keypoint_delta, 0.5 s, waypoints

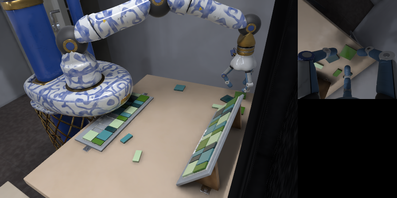R 323 480 749, 0 100 1, 92 1 -39, 54, tips 0 -36 140, 30 17 137, -30 17 137. Base. Camera 523, -6 55 83, 99 12 0

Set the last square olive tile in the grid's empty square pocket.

R503519492497500503503500496t500499498i502501501m498501500 B500500500
